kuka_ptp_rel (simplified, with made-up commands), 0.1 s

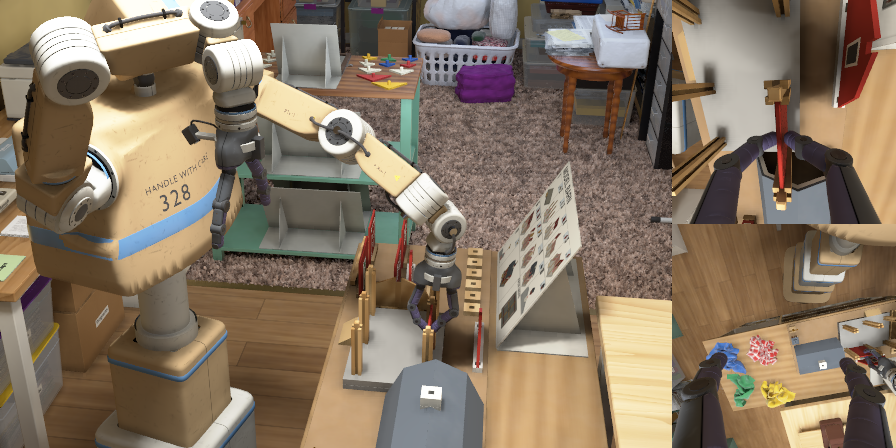R joints 158 18 -126 93 -84 61 57, 336 -235 535, 0 0 -100, 0 100 0, 126, tips 0 -74 146, 0 74 147. L joints 85 -7 -144 28 -55 46 -24, 503 190 125, -7 -2 -100, 96 26 -8, 4, tips 0 8 145, 0 -13 146. Torso joints 620. Base. Camera 983 -1337 1181, -36 81 -46, 92 40 -1

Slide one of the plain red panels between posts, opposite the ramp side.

L: GRIP(34.0)
L: SET_thumb({thumb_x 0.0, thumb_y 7.8, thumb_z -0.1})
L: SET_index({index_x 0.0, index_y -7.0, index_z -0.2})
